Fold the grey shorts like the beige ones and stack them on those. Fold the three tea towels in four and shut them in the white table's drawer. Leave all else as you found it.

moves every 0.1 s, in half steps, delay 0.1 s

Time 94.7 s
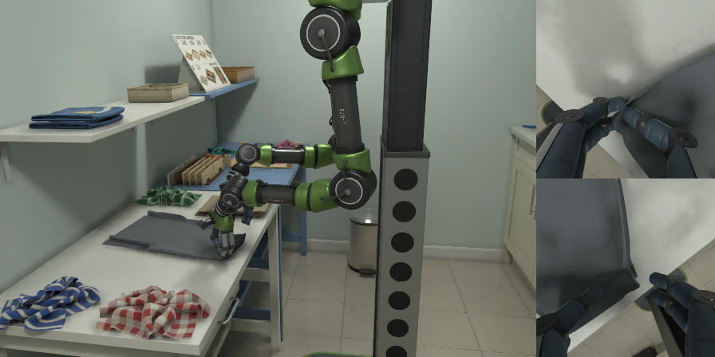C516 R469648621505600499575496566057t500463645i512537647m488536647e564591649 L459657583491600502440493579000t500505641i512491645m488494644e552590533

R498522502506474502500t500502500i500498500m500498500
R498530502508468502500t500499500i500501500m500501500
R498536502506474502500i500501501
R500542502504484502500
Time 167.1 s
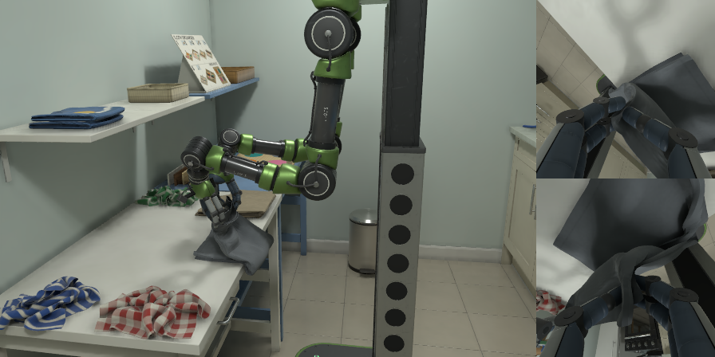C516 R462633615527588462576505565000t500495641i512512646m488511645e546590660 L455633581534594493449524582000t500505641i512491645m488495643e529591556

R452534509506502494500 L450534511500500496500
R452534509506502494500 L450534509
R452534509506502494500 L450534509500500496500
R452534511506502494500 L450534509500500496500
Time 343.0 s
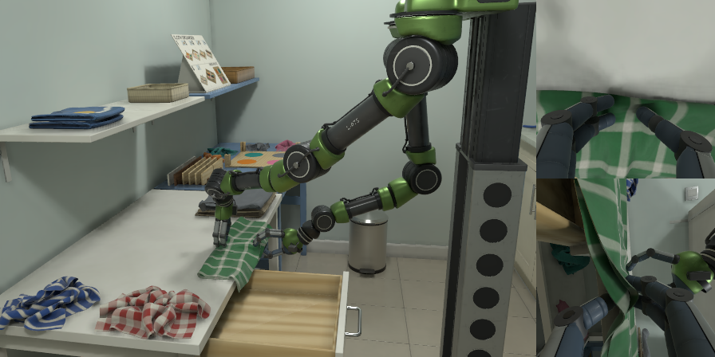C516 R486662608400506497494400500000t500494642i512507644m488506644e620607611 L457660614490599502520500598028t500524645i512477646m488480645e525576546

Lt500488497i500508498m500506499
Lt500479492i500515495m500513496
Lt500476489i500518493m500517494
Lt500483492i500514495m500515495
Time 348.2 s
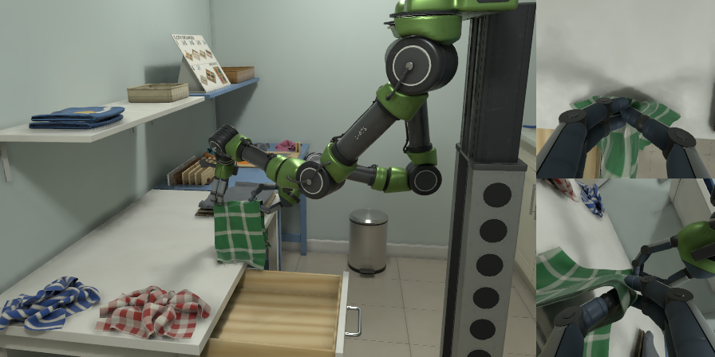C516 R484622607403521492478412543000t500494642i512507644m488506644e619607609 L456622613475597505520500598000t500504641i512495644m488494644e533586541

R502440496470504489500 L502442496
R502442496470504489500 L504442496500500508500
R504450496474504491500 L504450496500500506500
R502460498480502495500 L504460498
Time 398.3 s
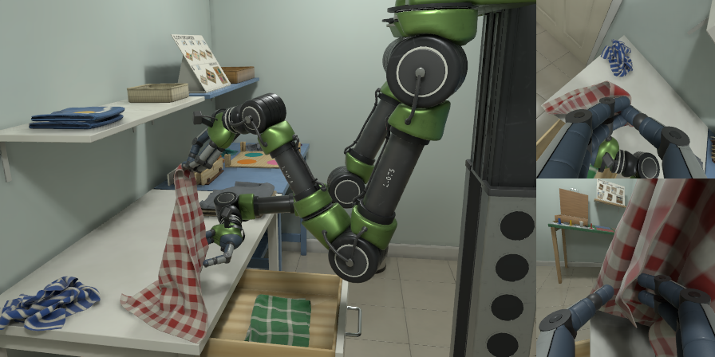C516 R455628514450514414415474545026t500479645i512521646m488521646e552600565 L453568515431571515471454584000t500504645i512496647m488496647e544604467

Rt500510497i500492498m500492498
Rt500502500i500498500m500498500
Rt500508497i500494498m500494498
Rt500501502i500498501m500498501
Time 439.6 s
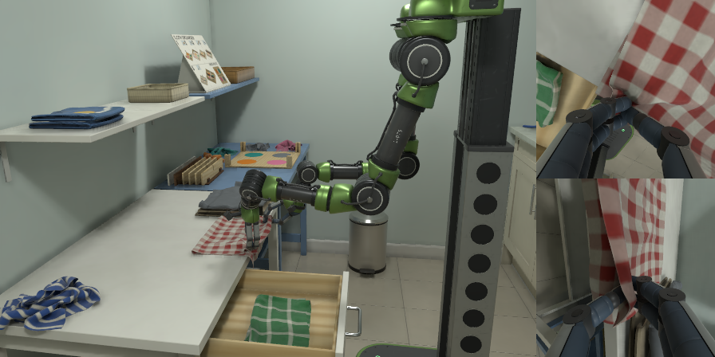C516 R494659657416554503446416502000t500498645i512504647m488504647e618609659 L481659601500600500473500596000t500503645i512498646m488497646e569604560

Rt500521487i500483490m500481490 L502500498t500478486i500516491m500517490
Rt500508494i500494495m500493495 Lt500491493i500505496m500506495
Rt500491500i500507499m500507499 Lt500507499i500492500m500493499
Rt500485501i500512500m500512500 Lt500513501i500487501m500489500
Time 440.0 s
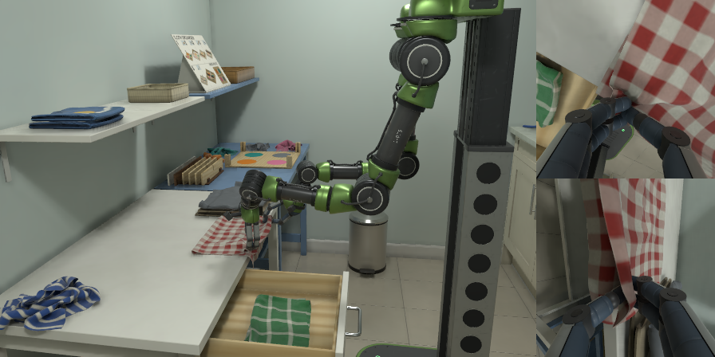C516 R494659657416554503446416502000t500497643i512505646m488504646e617609659 L481659601500600500473500596000t500504644i512497645m488495646e569604560

Rt500483502i500513500m500514500 Lt500514502i500486502m500488501
Ri500508501m500509501 Lt500509501m500492501
Rt500497500i500503500m500503500 Lt500503501m500497501
hold
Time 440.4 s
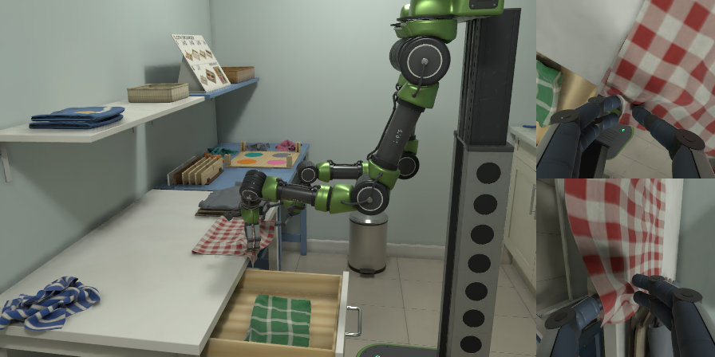C516 R494659657416554503446416502018t500481645i512517647m488517646e617609659 L481659601500600500473500596016t500517645i512484647m488484646e569604560

R504498500t500494500i500506500m500506500 Lt500505500i500494500m500495500
R508498498 Li500495500
R516498498t500492500i500508500m500508500 L500494500t500506500i500494500m500493500
R524498495t500492500i500509500m500509500 L502486500t500504500
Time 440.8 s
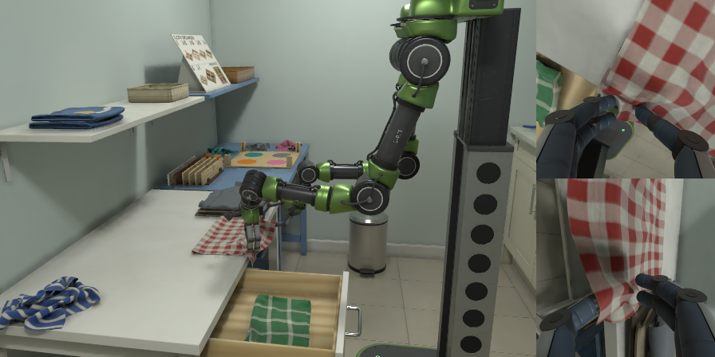C516 R495659657416555503446416502029t500476645i512522647m488522646e618609659 L481659601500600500473500596025t500522646i512479647m488480647e569604560

R534498493 L502476500i500498500
R544500491t500490500i500510500m500510500 L502464500m500499500
R550500489t500494500i500507500m500507500 L502454500t500502500i500498500m500498500
R552500488t500490500i500511500m500511500 L502446500t500502500
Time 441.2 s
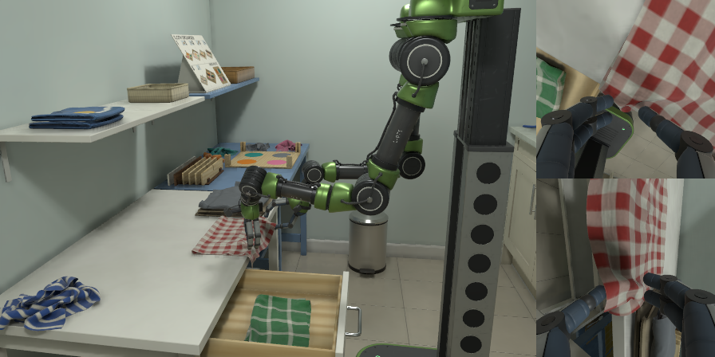C516 R501659656416555503445416502049t500466645i512532647m488532646e625609660 L481654601500600500473500596031t500524646i512477647m488477647e569604560

R550498489t500494500i500506500m500506500 L502444500t500503500i500497500m500497500
R546498491t500492500i500508500m500508500 L502446500
R534498493 L500460500
Rt500496500 L502476500
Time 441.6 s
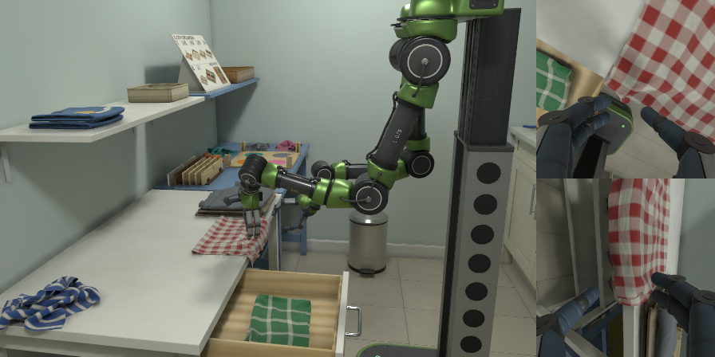C516 R509659654416554503446416502066t500458645i512541647m488541647e632608661 L482645601500600500473500596036t500527646i512474647m488474647e568604560

Ri500502500m500502500
hold
hold
hold
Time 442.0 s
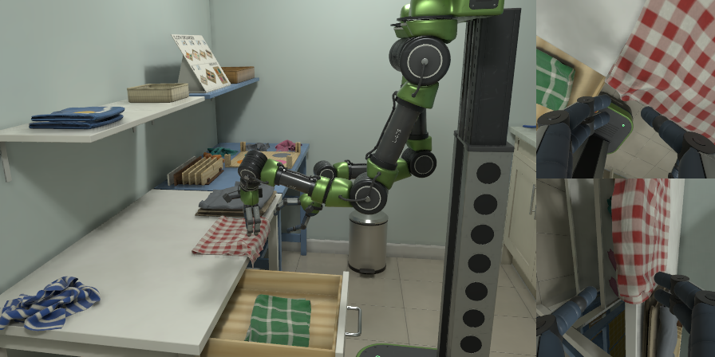C516 R510659654416554503446416502069t500456645i512542647m488542647e633608661 L481644601500600500473500596036t500527646i512474647m488474647e568604560

hold
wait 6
R502498498 L500496500
Re500514500 Le494512502
Re500524500 Le492522502
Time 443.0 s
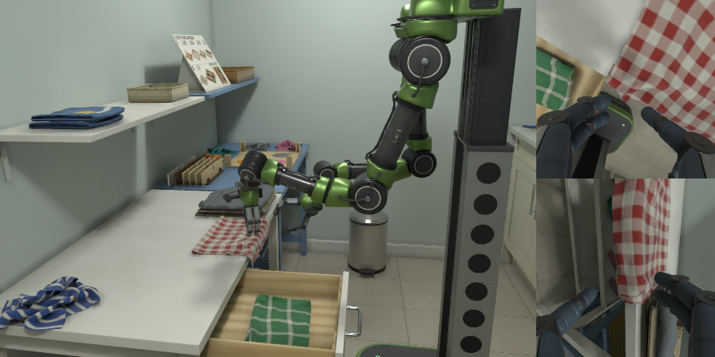C516 R510659654416554503446416502069t500456645i512542647m488542647e633608661 L481644601500600500473500596036t500527646i512474647m488474647e568604560

R502498500e500536500 Le492532502
Re500540500 Le490538502
Re498546500 Le488542504
Re498550500 Le486544504
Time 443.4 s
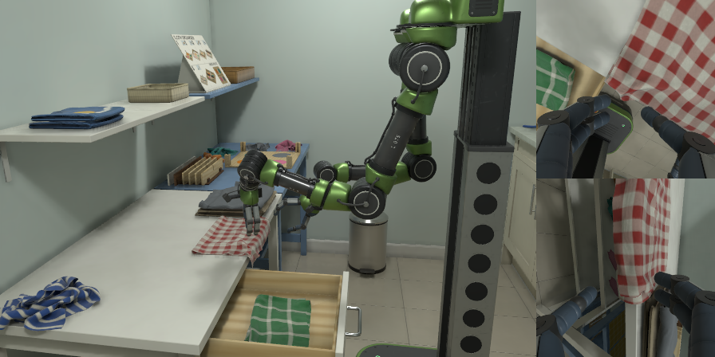C516 R510659654416555503446416502069t500456645i512542647m488542647e633615661 L481644601500600500473500596036t500527646i512474647m488474647e567610560

Re496552500 Le486544504
Re494550500 Le484542504
Re494546500 Le484540504
Re494540500 L502498500e486534504
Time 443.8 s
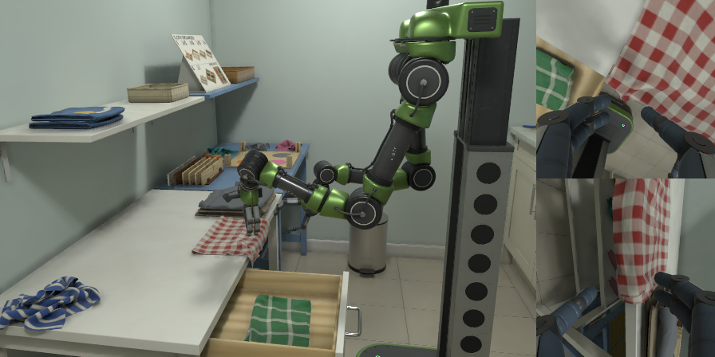C516 R510659654416555503446416502069t500456645i512542647m488542647e632623661 L481644601500600500473500596036t500527646i512474647m488474647e564617561

R502500500e494534500 L502500500e488528502
Re496524500 Le492520502
hold
hold
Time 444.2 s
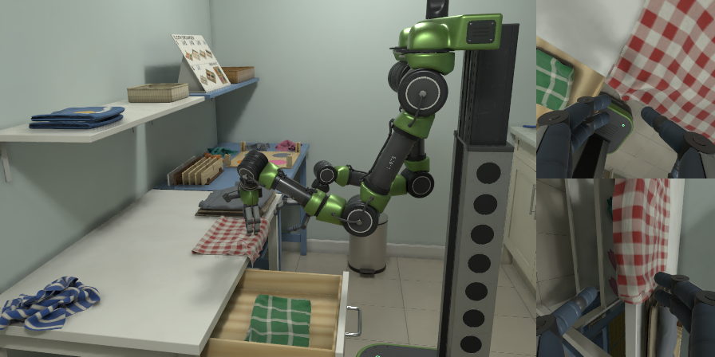C516 R510659654416554503446416502069t500456645i512542647m488542647e632628661 L481644601500600500473500596036t500527646i512474647m488474647e563621561

hold
R500504492500500504500 L492498510500506502500
R495508482500498510500 L479496523500512504500
R491512470501496518500 L461492539500520506500
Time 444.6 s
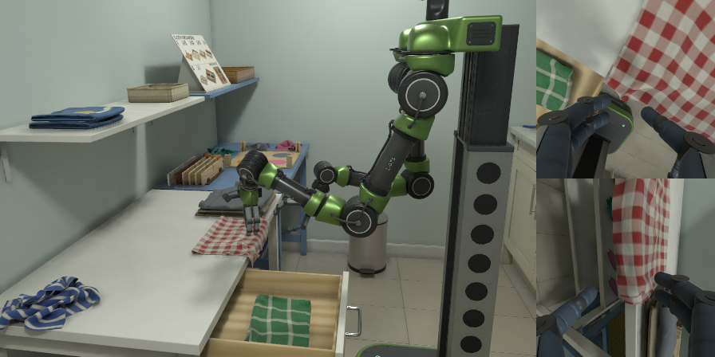C516 R509659653415553503447415502069t500456645i512542647m488542647e632628661 L480644602499600500475499597036t500527646i512474647m488474647e561621562

R489516460501494524500 L450490552500524506500
R487518456501494526500 L442488560500528508500
R485520452501494528500 L440490564500528508500
R485520454501494526500 L440496564500528508500
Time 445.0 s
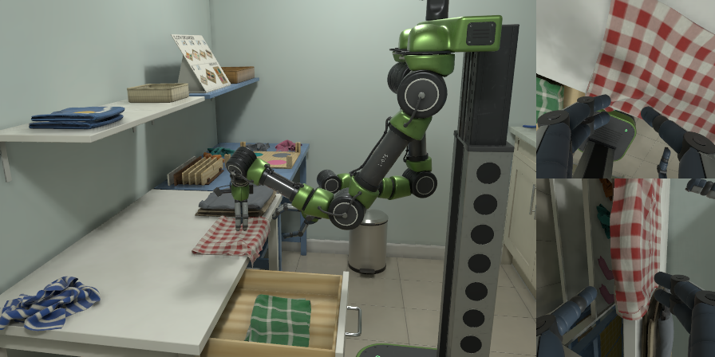C516 R507662646408540500460408500069t500456645i512542647m488542647e635627662 L470643612496600500490499600036t500527646i512474647m488474647e552615567

R483520454501492526500 L440504564500526508500
R481518455499492526500 L440512564500524506500
R479518457499492526500 L442516564500524506500
R477518457499492524500 L442520564500522506500
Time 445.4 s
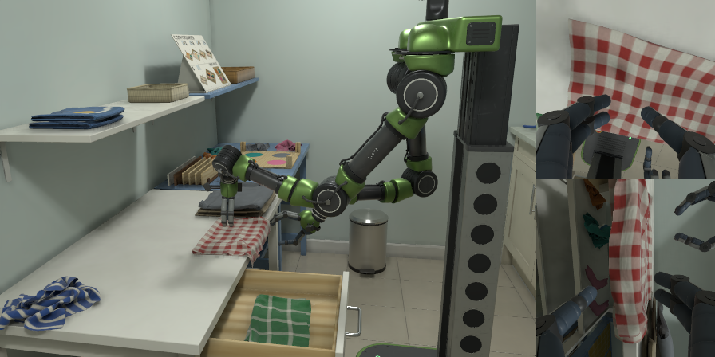C516 R503665638403526497474403499069t500456645i512542647m488542647e635627664 L460644623493600501505499600036t500527646i512474647m488474647e542607574

R477520459499492524500 L442522562500522506500
R473520461499492522500 L446530558500520504500
R467520467499492522500 L452538551500518504500
R465514473499494518500 L465542539500514502500
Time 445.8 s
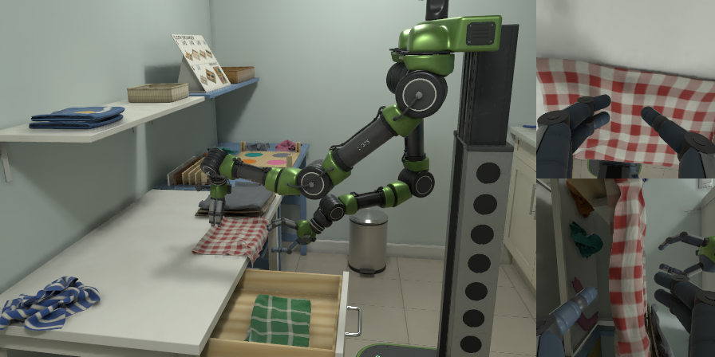C516 R498668631401513492488401499069t500456645i512542647m488542647e631628663 L450649633491600502517500598036t500527646i512474647m488474647e531595580

R467510483498496512500 L477538527500510502500
R480506491 L488526514
hold
hold
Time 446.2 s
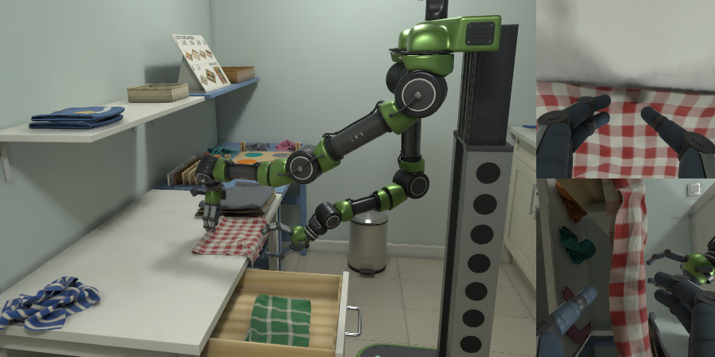C516 R493670629401507490493400499069t500456645i512542647m488542647e627628662 L446655637490599502522500598036t500527646i512474647m488474647e526587583

hold
L504498498
hold
hold
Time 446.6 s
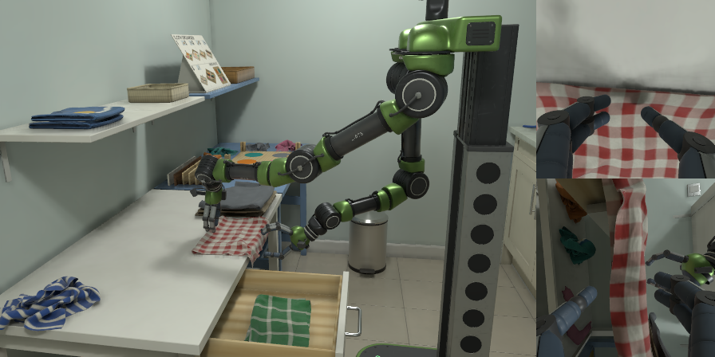C516 R493670629401507490493400499069t500456645i512542647m488542647e627628662 L446655637490599502522500598036t500527646i512474647m488474647e527587583

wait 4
L502496498
hold
hold
hold
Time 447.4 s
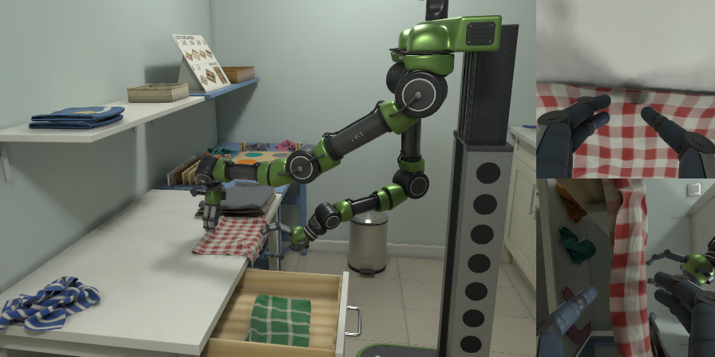C516 R493670629401507490493400499069t500456645i512542647m488542647e627628662 L446655636490599502522500598036t500527646i512474647m488474647e527587583

R484496494500500502500 L504500496
R466494491 L502504496
R454490489 L502506494
R456490491t500501500 L500506492
R470482495 L502504492
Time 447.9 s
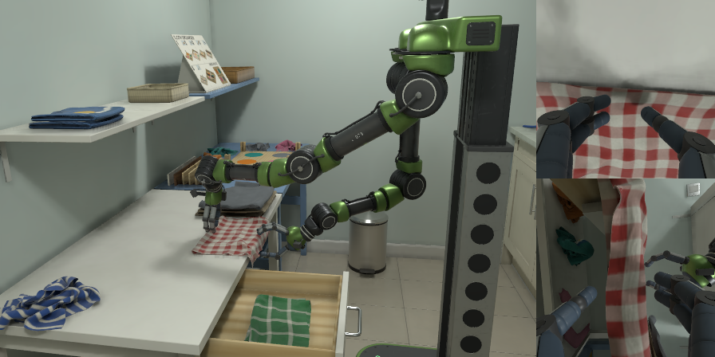C516 R488669628401506490494400499069t500456645i512542647m488542647e621629660 L446655636490599502522500598036t500527646i512474647m488474647e527587583

R488474496 L504504492
R508472496t500506500i500496500m500495500 L504502494
R524474495t500503500i500497500m500497500 L502502494
R530478495t500505500i500495500m500495500 L502504496
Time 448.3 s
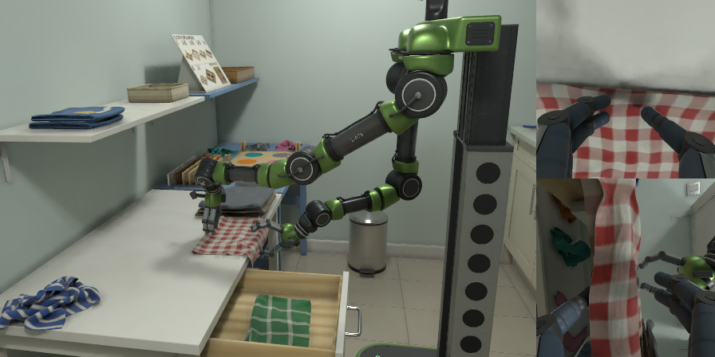C516 R486665627401507490493400499064t500459645i512541647m488541647e621629660 L446657635490599502522500598036t500527646i512474647m488474647e527588582

R530478493t500505500i500492500m500495500 L502504496
R526480495t500505500i500495500m500495500 L502506498
R520480495t500508500i500492500m500492500
R512482498t500512500i500488500m500488500 L502504500
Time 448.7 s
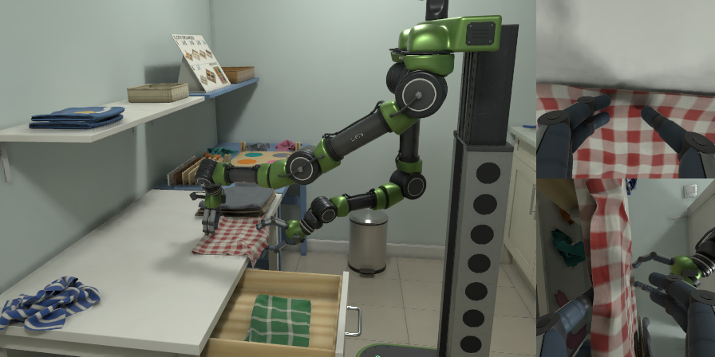C516 R490662626401507490493400499053t500465645i512535647m488535647e625629661 L446658634490599502522500598036t500527646i512474647m488474647e526587582

R506486498t500512500i500488500m500488500 L502504500
R502496500t500512500i500487500m500488500
R500502500t500504499i500497499m500497499
R500506500t500512496i500490497m500491497
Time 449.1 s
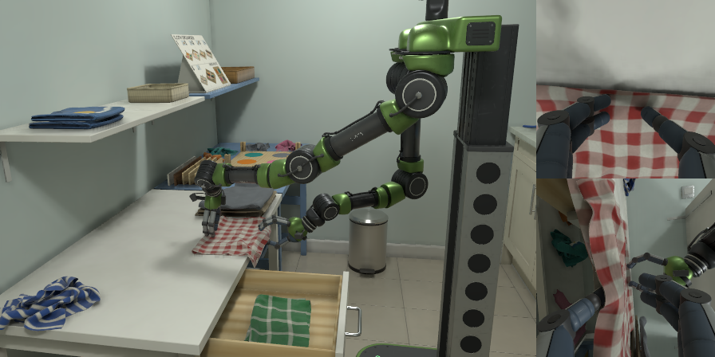C516 R491660626401507490493400499026t500478646i512521647m488522647e626628662 L446659635490599502522500598036t500527646i512474647m488474647e526587582

R500508500t500505500i500495500m500495500
R502508500t500502501i500497501m500497501 L504498498
R502508500t500500502i500498501m500498501
Rt500503501i500496501m500496501
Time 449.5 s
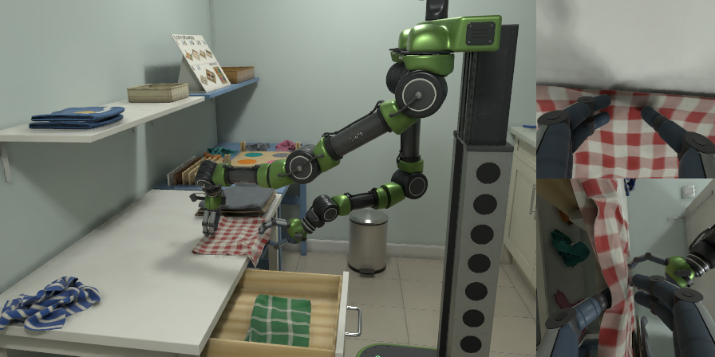C516 R491662626401507490494400499016t500483645i512516646m488517646e626628661 L446659634490599502522500598036t500527646i512474647m488474647e526587582

Rt500504500i500495500
Rt500505500i500495500m500495500
Rt500505500i500494500m500494500
Rt500505500i500495500m500494500
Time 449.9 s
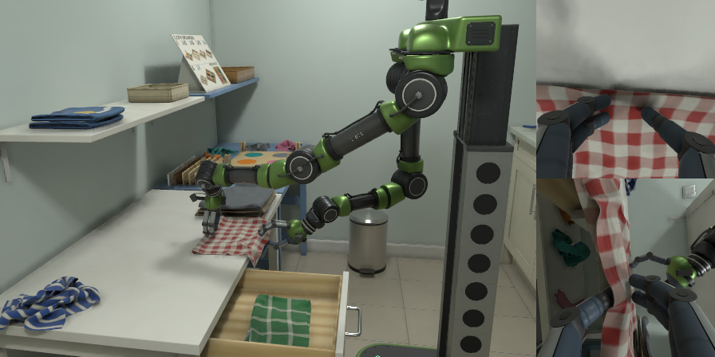C516 R491662626401507490493400499007t500488645i512511647m488513647e626628661 L446659634490599502522500598036t500527646i512474647m488474647e526587582

Rt500505500i500494500m500495500
Rt500505500i500494500m500494500
Rt500505500i500494500m500494500
Rt500506499i500493499m500493499
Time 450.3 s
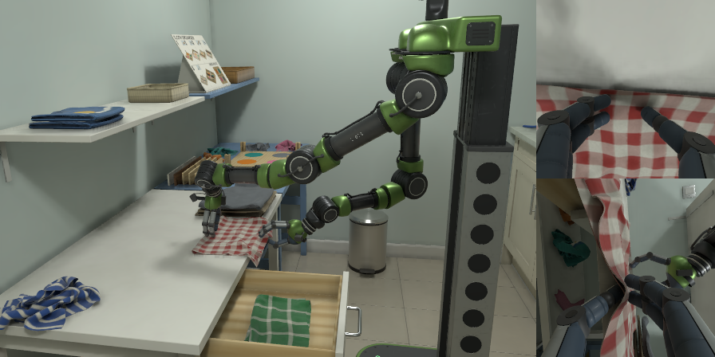C516 R491662626401507490493400499000t500492646i512506648m488507647e626628661 L446659634490599502522500598036t500527646i512474647m488474647e526587582

Rt500505498i500494498m500495498
Rt500516492i500486493m500487494
Rt500525485i500479488m500480489
Rt500529482i500476486m500477487
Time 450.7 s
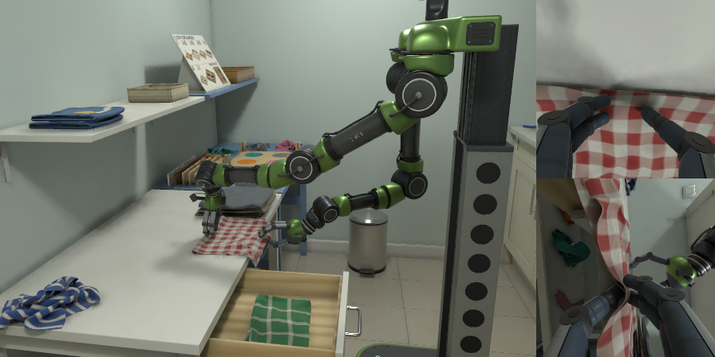C516 R491662626401507490493400499000t500493646i512505648m488505648e626628661 L446659634490599502522500598036t500527646i512474647m488474647e526587582

L502502500502498502500
Ri500477487 L502506500
hold
hold
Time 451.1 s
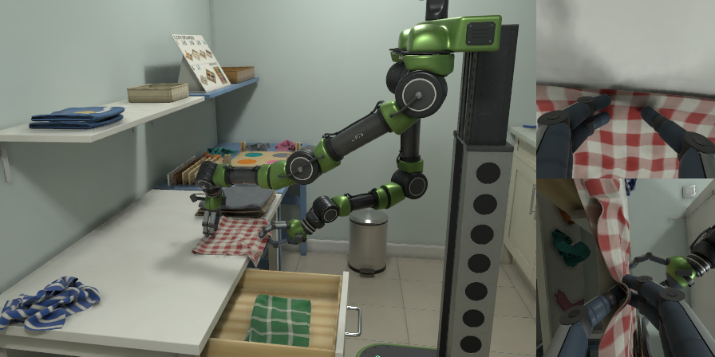C516 R491662626401507490493400499000t500494646i512505648m488504647e626628661 L446659635489599503521500598036t500527646i512474647m488474647e527588582

hold
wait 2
L502502498
hold
L502504498
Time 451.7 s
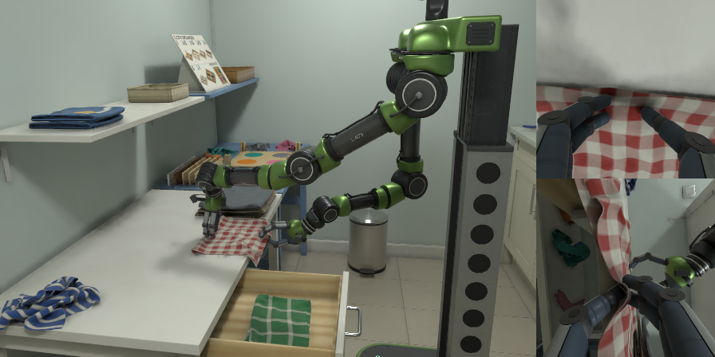C516 R491662626401507490493400499000t500494646i512505648m488504647e626628661 L446660635489599503521500598036t500527646i512474647m488474647e526588582

hold
L504504500
Lt500497499i500502500m500502500
Lt500492498i500505499m500506499
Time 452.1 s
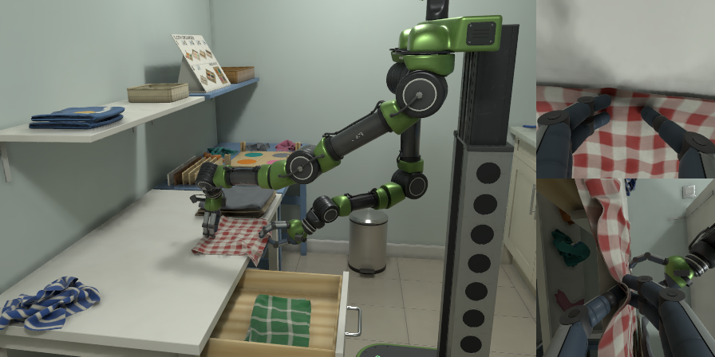C516 R491662626401507490494400499000t500494646i512505648m488504647e626628661 L446660635489599502521500598035t500527645i512475646m488474646e526587582

L504506498t500488497i500509498m500509498
Lt500489497i500508498m500509498
Lt500495499i500505499m500505499
Lt500500501m500502501
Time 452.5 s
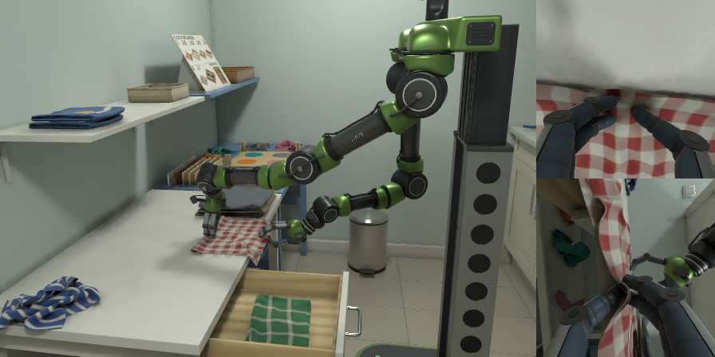C516 R491662626401507490493400499000t500494646i512505648m488504647e626629661 L446660634489599502521500598016t500515642i512483645m488482644e526587582

L504502500i500500501
L504504500t500502501i500499501m500500501
Lt500502501m500499501
L504506500t500502501i500499501
Lt500503501i500498501
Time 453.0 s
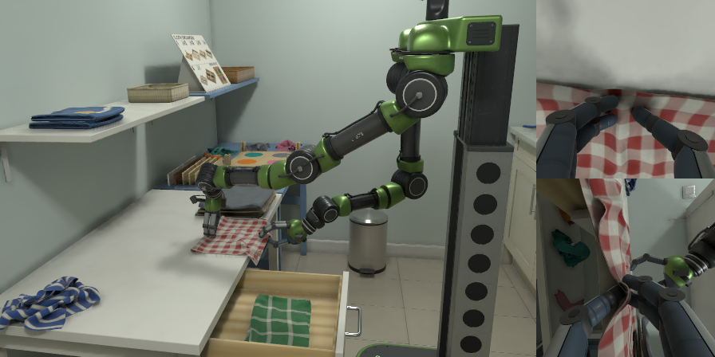C516 R491662626401507490494400499000t500494646i512505648m488504647e626628661 L446660634489599503521500598018t500517644i512483645m488482645e526587582

Lt500504501i500497501m500497502
Lt500506502i500496501m500496502
Lt500506501i500495500m500495501
Lt500506501m500494502
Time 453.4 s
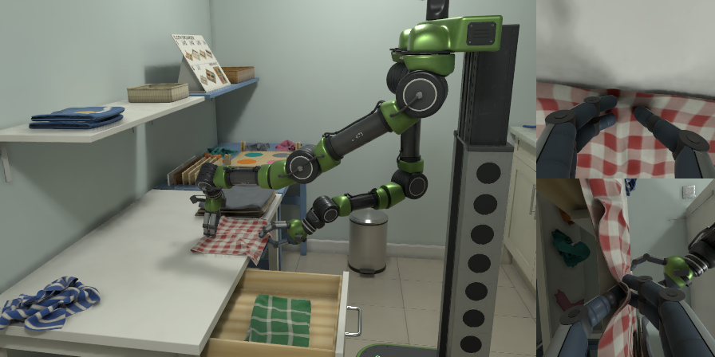C516 R491662626401507490494400499000t500494646i512505648m488504647e626628661 L446660634489599503521500598022t500520645i512480646m488482645e526587582

L504506498t500506501i500496500m500494502
Lt500504501i500499500m500495502
L504506498t500502501i500499501m500496502
Lt500496499i500503499m500501500
Lt500491497i500507498m500505499
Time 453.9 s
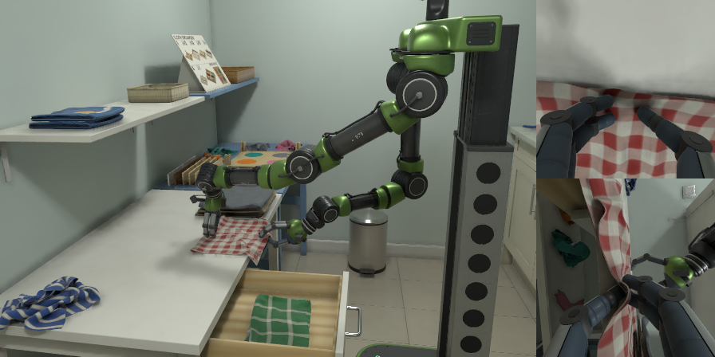C516 R491662626401507490494400499000t500494646i512505648m488504647e626628661 L446660635489599503521500598026t500522645i512478646m488481645e526587582

Lt500485494i500512496m500510497
Lt500483494i500513496m500512497
Lt500484494i500513496m500513497
Lt500492497i500508498m500508498
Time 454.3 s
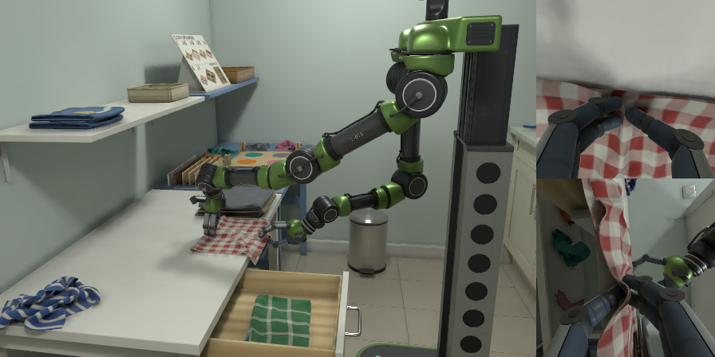C516 R491662626401507490493400499000t500494646i512505648m488504647e626629661 L446661634489599503521500598000t500505639i512490642m488491643e526587582

L504502500t500499501i500503501m500504500
L504504500t500502502i500500501m500501501
L504506500t500503503i500498502m500499502
Lt500504503i500497502m500498502
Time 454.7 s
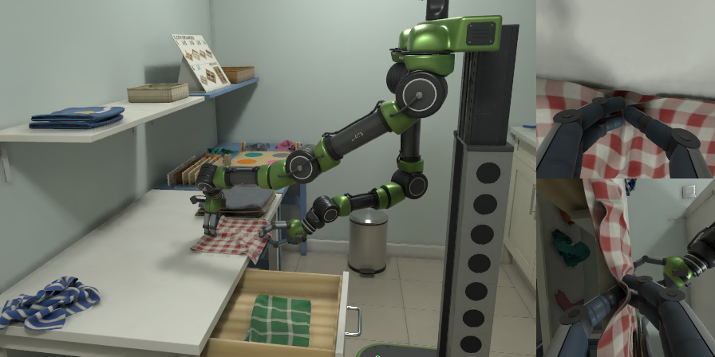C516 R491662626401507490494400499000t500494646i512505648m488504647e626628661 L446661634489599503521500598000t500507641i512491644m488491643e526587582

Lt500504503i500497502
Lt500504502m500497502
Li500498501
L504506498t500506502i500497501m500495503
Lt500508502i500495501m500493503
Lt500508502i500495501m500493503
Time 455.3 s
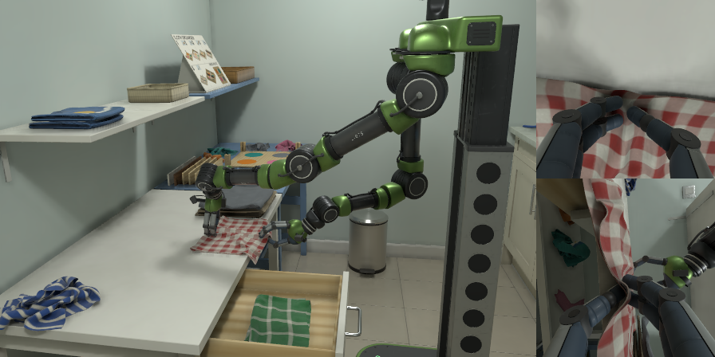C516 R491662626401507490494400499000t500494646i512505648m488504647e626628661 L446660635489599503521500598006t500512644i512487646m488490644e526587582

Lt500508502i500495501m500491503
Lt500508502m500490503
Lt500506503i500498501m500491504
Lt500504502m500494503
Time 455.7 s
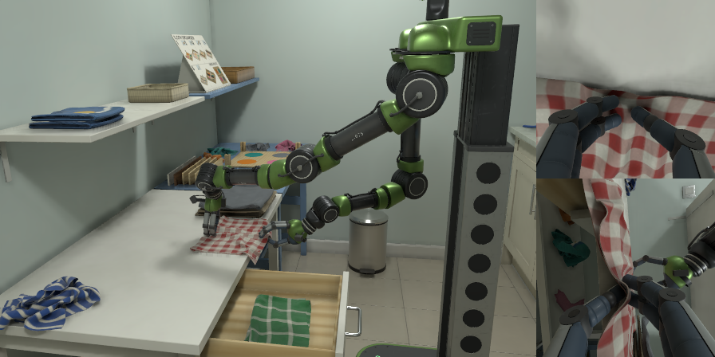C516 R491662626401507490494400499000t500494646i512505648m488504647e626628661 L446660635489599503521499598013t500516645i512483647m488488645e526587582

Lt500498500i500504499m500500501
L506508498t500492497i500508497m500504499
Lt500488495i500511496m500508498
L506506498t500489496i500509497m500508498
Lt500486493i500512495m500511496
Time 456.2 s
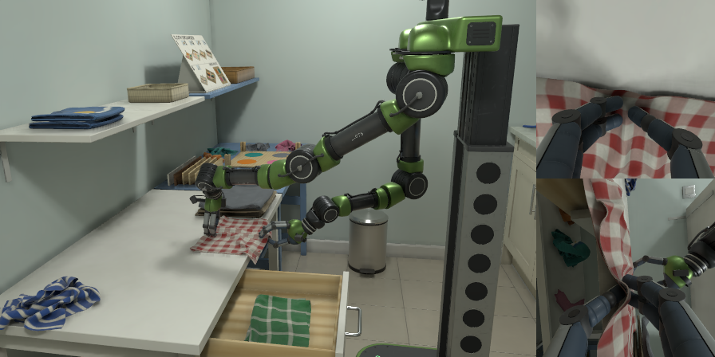C516 R491662626401507490493400499000t500494646i512505648m488504647e626629661 L446661635489599503521500598000t500508642i512491644m488492644e526587582

Lt500484491i500513494m500514494
L504506500t500483491i500513494m500515494
Li500513494
hold
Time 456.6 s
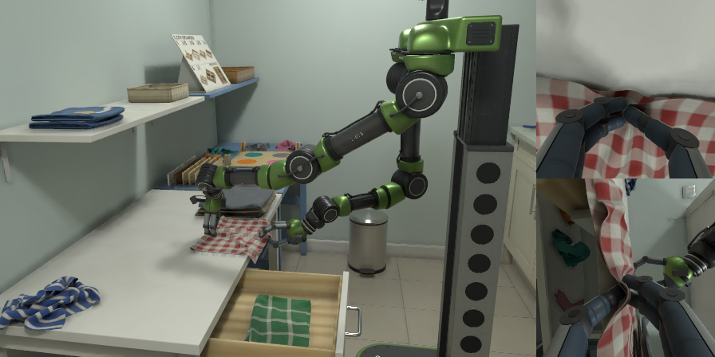C516 R491662626401507490493400499000t500494646i512505648m488504647e626628661 L446661634489599503521500598000t500507641i512493644m488493644e526587582

hold
hold
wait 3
R502488498500498500500 L506494500
R502476498500496498500 L506480502
